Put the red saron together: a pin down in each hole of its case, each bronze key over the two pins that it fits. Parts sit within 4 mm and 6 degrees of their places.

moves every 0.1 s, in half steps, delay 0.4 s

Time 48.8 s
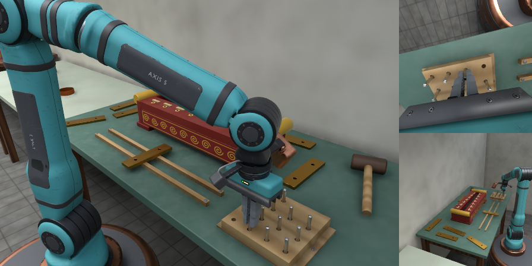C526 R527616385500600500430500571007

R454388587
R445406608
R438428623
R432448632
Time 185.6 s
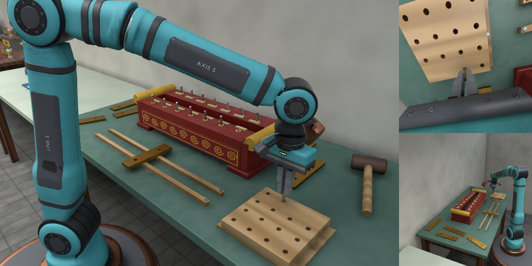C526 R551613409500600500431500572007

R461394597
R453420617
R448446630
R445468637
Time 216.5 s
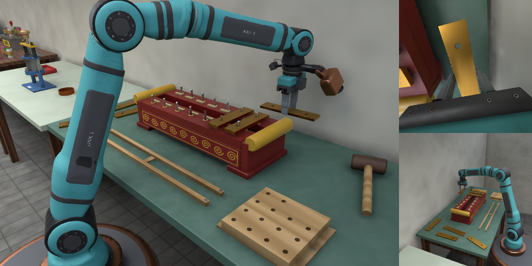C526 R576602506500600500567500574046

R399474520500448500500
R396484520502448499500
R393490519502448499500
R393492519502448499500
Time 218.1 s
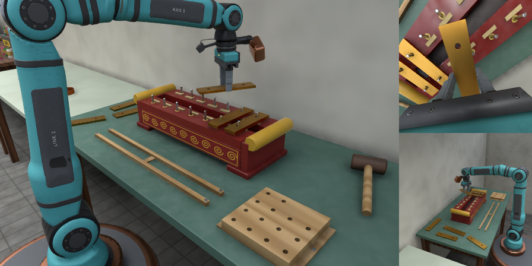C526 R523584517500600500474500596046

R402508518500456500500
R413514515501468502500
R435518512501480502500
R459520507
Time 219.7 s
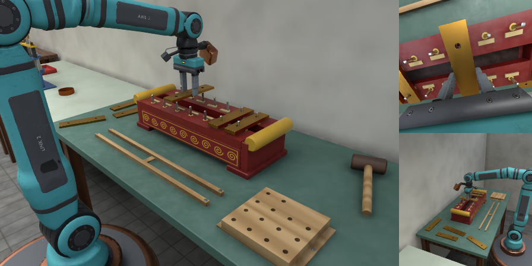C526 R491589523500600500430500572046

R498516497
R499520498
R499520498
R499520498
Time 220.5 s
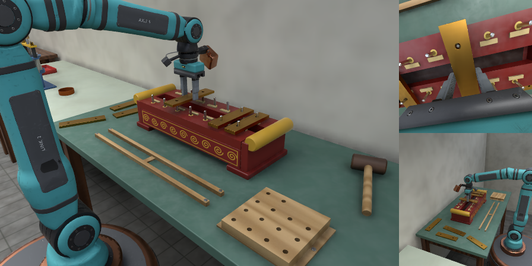C526 R491594523500600500430500572046

hold
R499502498
hold
hold
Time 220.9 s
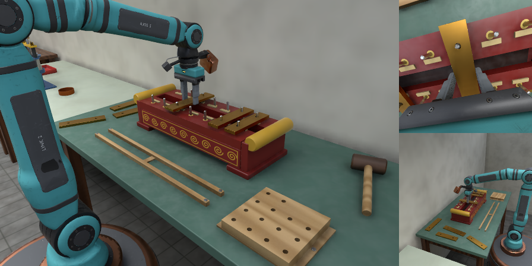C526 R491598523500600500430500572046

R499500498500500500510
R499500498500500500507
hold
hold
R497488500
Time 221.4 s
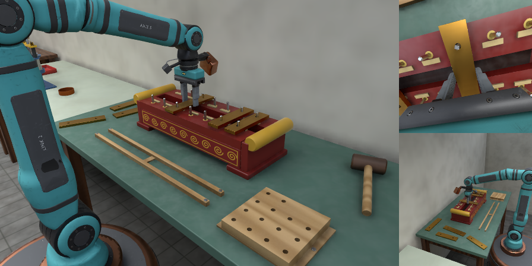C526 R491599523500600500430500572046

R496468501
R482454513
R460452533
R431462559500502500500
R409472579500504500500
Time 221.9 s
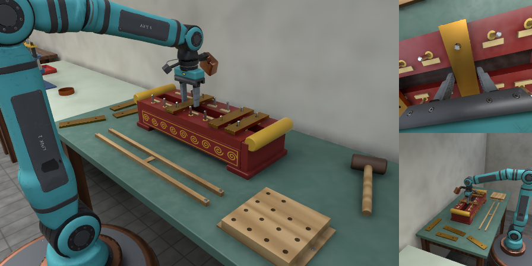C526 R491599523500600500430500572053

R392480594500506500500
R384486600500508500500
R381492602500508500500
R379494603501508502500
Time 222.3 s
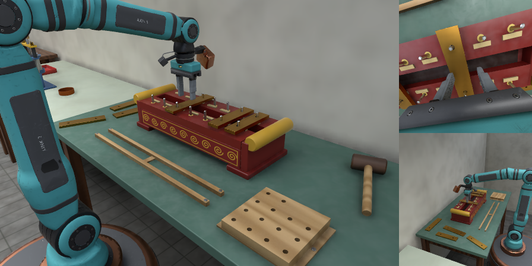C526 R488593525500600500430500572053

R379496603501508502500
R379498603503508500500
R378504601501508502500
R379508603501508502500
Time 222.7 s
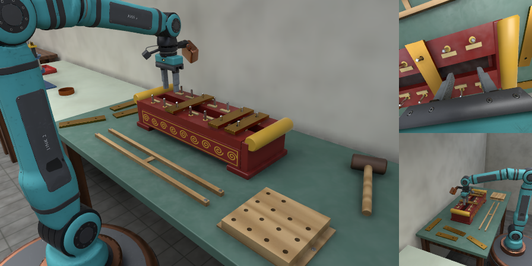C526 R471590541500600499433501574053

R379514603501508502500
R381524602
R388538595501506502500
R398554585501506502500
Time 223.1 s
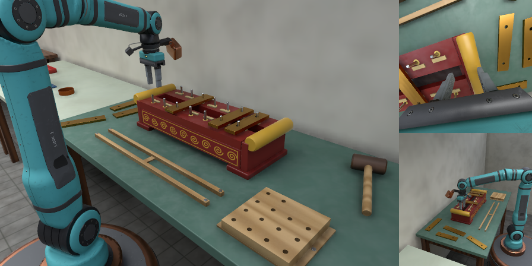C526 R455590555501600499436501577053

R418564568501506502500
R443568548
R467560526
R485546510
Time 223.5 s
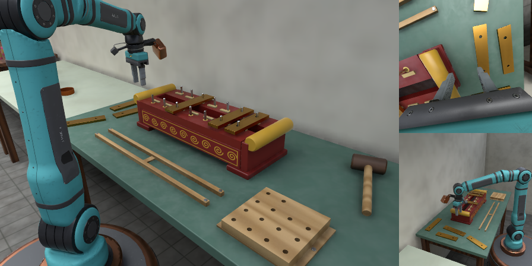C526 R435593573501600499439501579053

R494528502
hold
R499504498
hold
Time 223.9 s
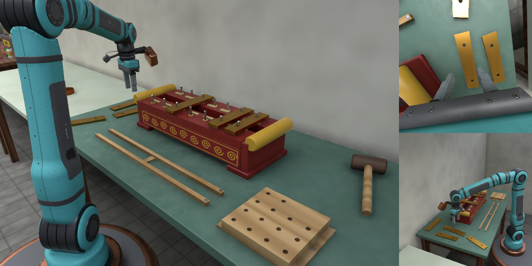C526 R425602582500600499441501581053

hold
hold
hold
hold
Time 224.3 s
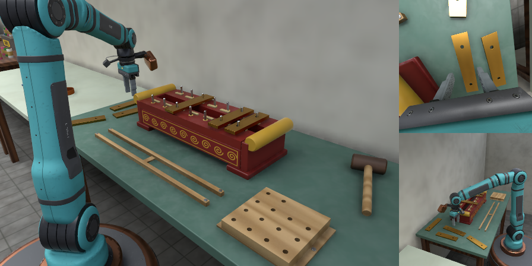C526 R424607583500600500441500581053

R500496497
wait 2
R506514501500500500517
R509532506
R514552510
R518564512500502500500
R518570512
R517572510
R512564506
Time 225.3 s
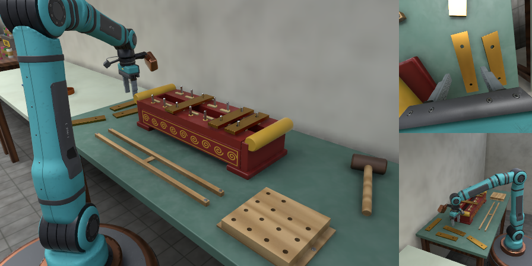C526 R424609583500600500441500581070

R507552503502500499500
R502538499
R500528500
R499520498
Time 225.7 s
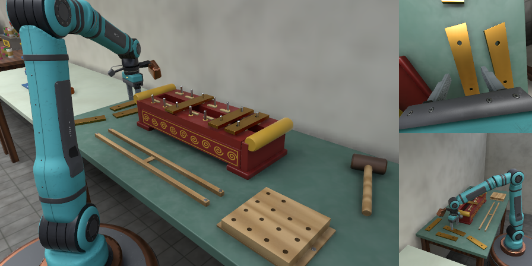C526 R427618585500600499441500581070

hold
hold
R500498497
hold
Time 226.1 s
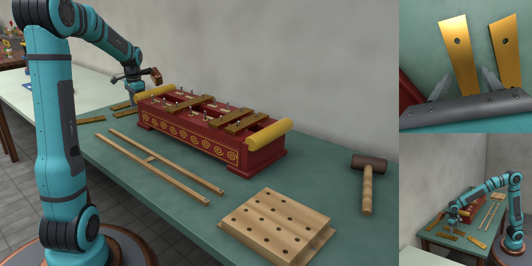C526 R428627586500600500442500581070

hold
R500496497500500500460
R500496497500500500460
R499496498500500500460
R499498498500500500490
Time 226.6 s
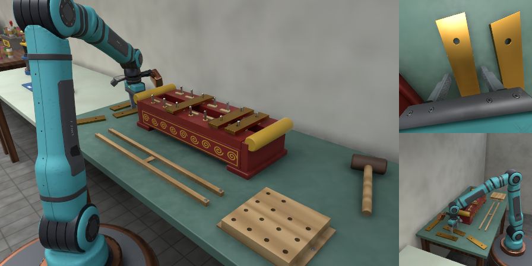C526 R428629586500600500442500581070

R499488498500500500490
R499470498500500500490
R500438497
R500400497
R504368495502498499500
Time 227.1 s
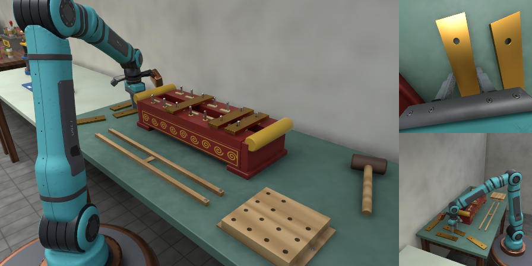C526 R428628586500600500442500581049

R509350491500496500500
R518346480500494500500
R531350468500492500500
R547364452500492500500
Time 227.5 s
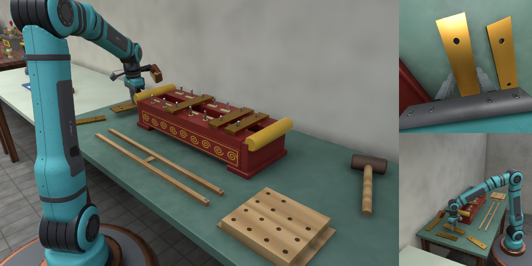C526 R428620586500600500441500581049

R564380435502492499500
R582406419500492500500
R593432407500492500500
R603456400500492500500
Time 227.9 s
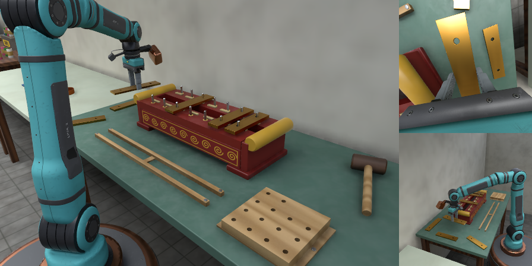C526 R431598583500600500439500579049

R607478395500490500500
R608492393500490500500
R605500396500492500500
R595508405502494499500
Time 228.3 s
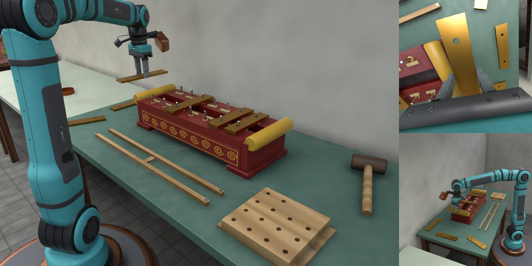C526 R443585571500600500435500576049

R579516421
R559520441499496498500
R537524462
R519520479
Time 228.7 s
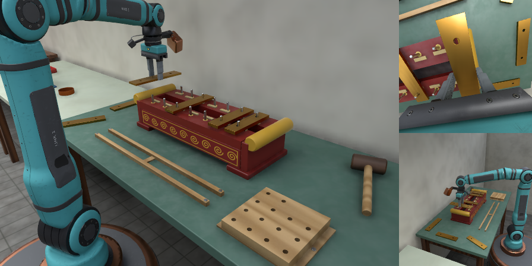C526 R459584556499600500432500573049

R507514490
hold
hold
hold
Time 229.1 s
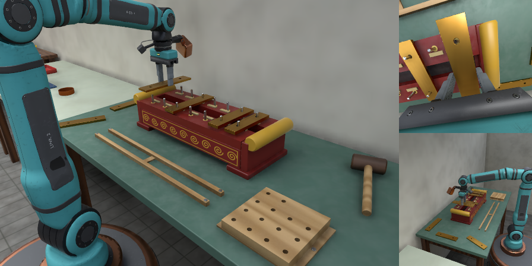C526 R468588547500600500430500572049

hold
R499500498
R499508498
R499516498
R500520497
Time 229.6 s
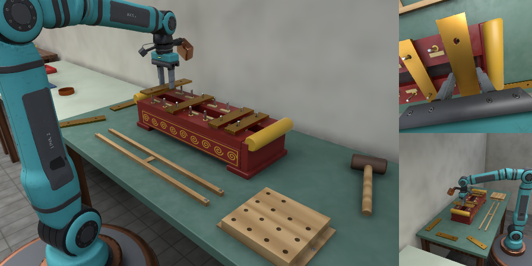C526 R468589546500600500430500572049

R500520497
R500520497
R499518498
R499518498
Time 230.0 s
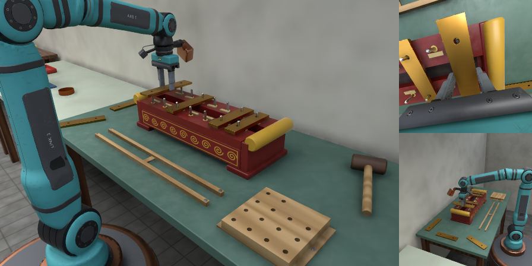C526 R468592547500600499430500572049

R499518498
R499518498
hold
hold
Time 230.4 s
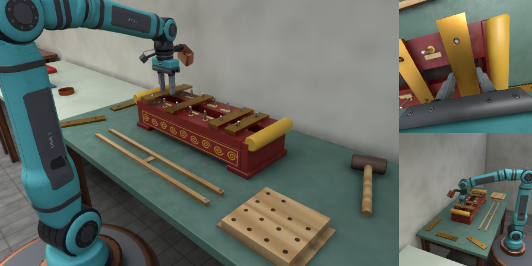C526 R468596546500600499430500572049

hold
hold
R500500497502500499510
R500500497502500499506
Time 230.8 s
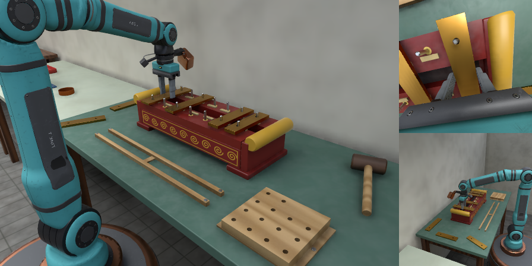C526 R468599547500600500430500572049

hold
R499500498
R498488501
R497468502
R483454514
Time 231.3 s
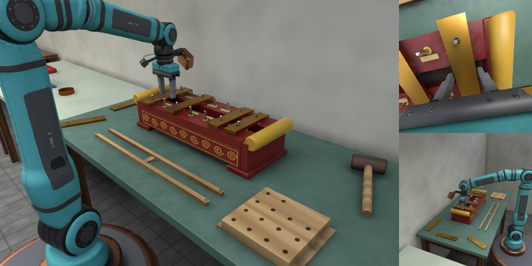C526 R468599546500600500430500572055

R461452538
R435462564
R413472589
R399480604
R392486611
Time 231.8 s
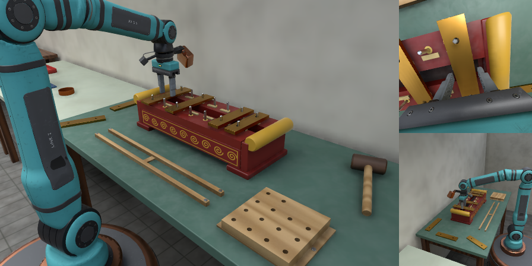C526 R468597547500600500430500572055

R389492613
R389494613
R388500615
R388504615
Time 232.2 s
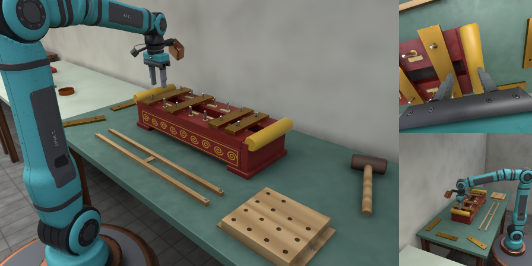C526 R459591556501600500430500572055

R388512615
R389520613
R396536606
R405552597
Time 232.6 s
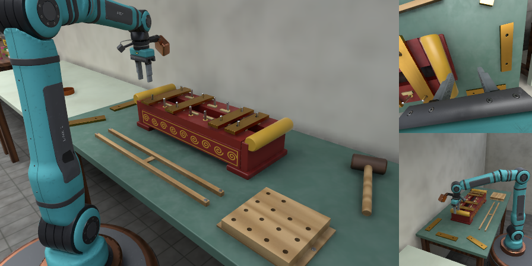C526 R441590576501600500430501572055

R424566576
R448570552
R471562528501500502500
R487546512
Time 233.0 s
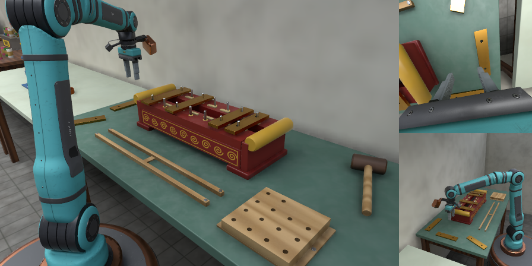C526 R424593594501600500430501572055

R494528502
R497514500
hold
hold
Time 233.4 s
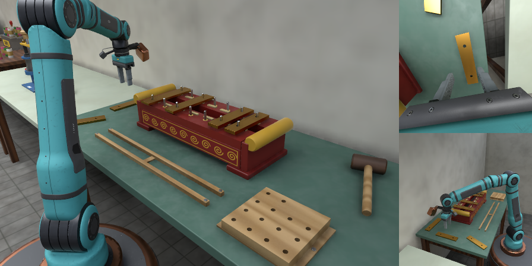C526 R415602603501600500430501572055

hold
hold
R503520500500500500512
R506544505
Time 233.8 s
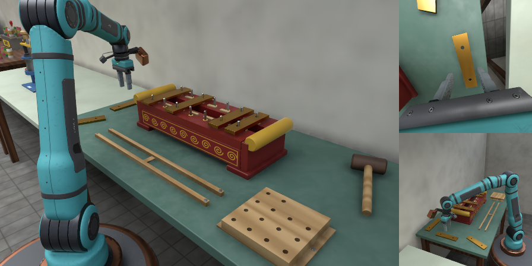C526 R413607604500600500430500572055

R509572509
R510584510
R507582507
R505574504
R501558502
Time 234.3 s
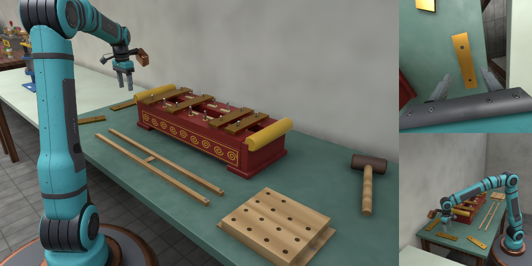C526 R414610605500600500430500572067

R499544498
R499526498
hold
hold
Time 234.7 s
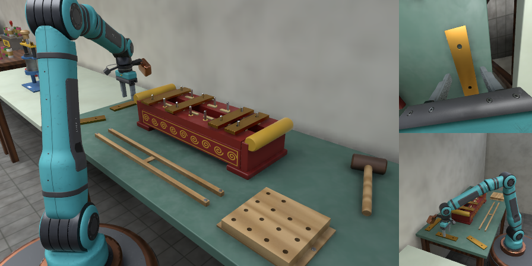C526 R415622607500600500430500572067

hold
hold
R500498497500500500460
R500498497500500500460
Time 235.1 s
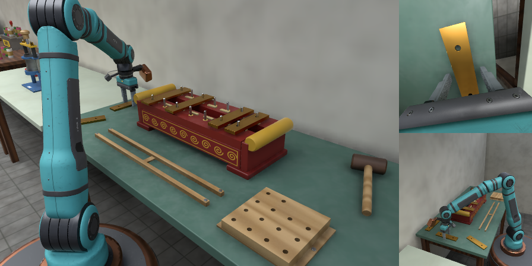C526 R415628607500600500430500572067

R500498497500500500460
R499496498500500500490
R500494497500500500490
R500478497500500500490
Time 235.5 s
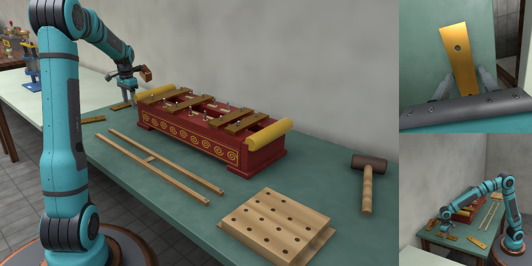C526 R415628607500600500430500572049

R500456497
R500418497
R502384496
R509358489
R518348477
R534354461
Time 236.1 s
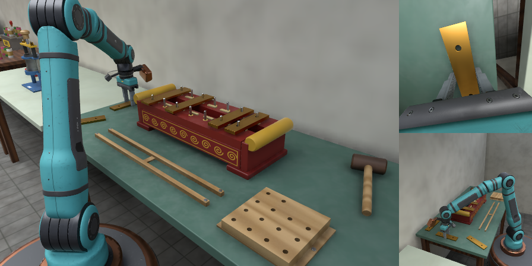C526 R415627607500600499430501572045

R548366444
R565386426
R579402412
R590424402
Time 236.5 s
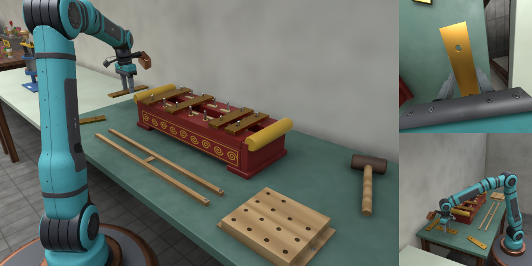C526 R416609606500600500430500572045

R595440395
R599456390
R599468388
R602478385
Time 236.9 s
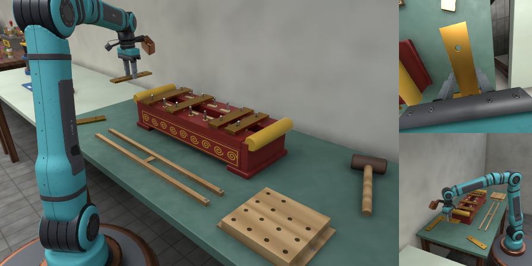C526 R425592596500600500430500572045

R602486385
R602490385
R602494385
R604494384
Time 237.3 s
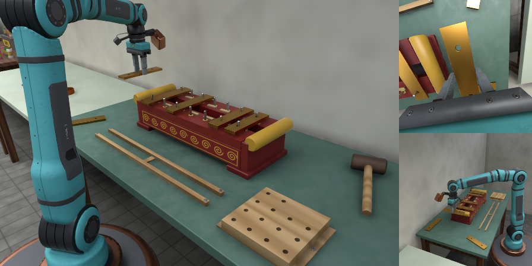C526 R437585583500600500430500572045

R604496384
R604494384
R604496384
R604496384
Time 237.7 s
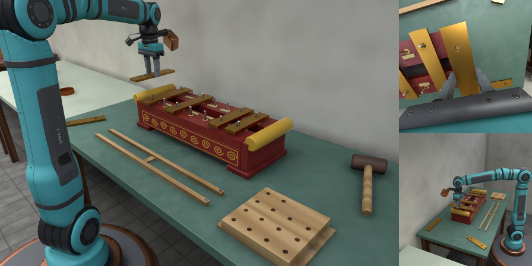C526 R455583564500600500430500572045

R604498384
R602500385
R602500385
R600504389
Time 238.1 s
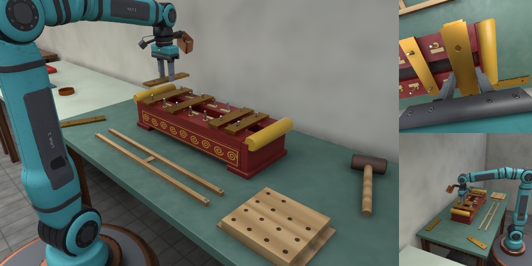C526 R470583547500600500430500572045

R597508394
R583512409
R567516425
R544520449
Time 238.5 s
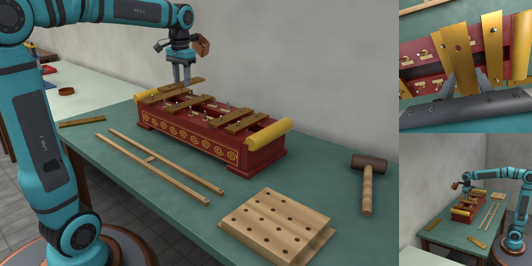C526 R486584529500600500430500572045

R527520469
R513516484
hold
hold
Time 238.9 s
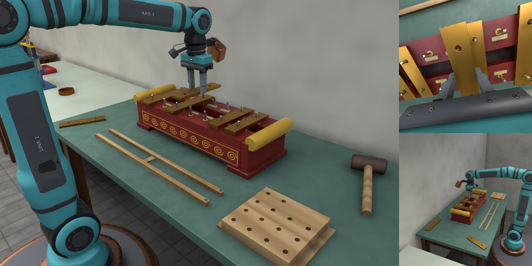C526 R499586515500600500430500572045

hold
hold
hold
hold
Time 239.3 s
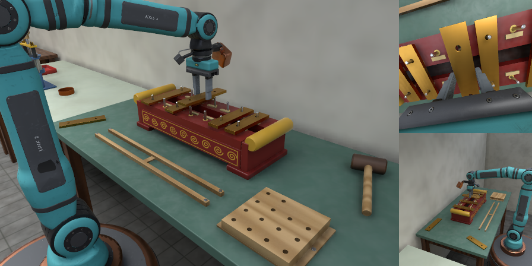C526 R503589511500600500430500572045

hold
R498494501
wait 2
R499502498
R499508498
R499516498
R497518500
R497520500
R497520500
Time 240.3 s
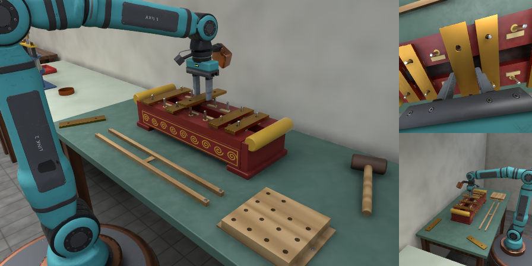C526 R503590511500600500430500572045

R499520498
R499520498
R499520498
R499518498
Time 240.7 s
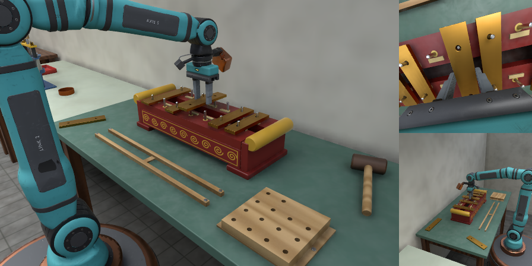C526 R503594511500600500430500572045

hold
hold
hold
R499500498500500500510
